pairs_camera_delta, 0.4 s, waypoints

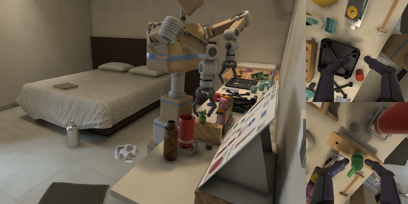R 254 62 1052, -1 94 33, -100 -1 0, 39, tips 0 -28 146, 0 27 146. L 495 -135 1397, -2 94 34, -99 -6 12, 35, tips 0 26 146, 0 -26 146. Base. Camera 544, 1 -94 -33

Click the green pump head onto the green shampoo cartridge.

R: position x=+0 y=+0 z=+0 rotation rx=+0.1 ry=-0.2 rz=+0.3 grip=-32 thumb thumb_x=+0 thumb_y=+14 thumb_z=-2 index index_x=+0 index_y=-16 index_z=-2 | L: position x=+0 y=+0 z=+0 rotation rx=+0.3 ry=+0.0 rz=+0.1 grip=-1 thumb thumb_x=+0 thumb_y=+0 thumb_z=+0 index index_x=+0 index_y=+0 index_z=+0 | base forward=+0 left=+1 turn_left=+0.0
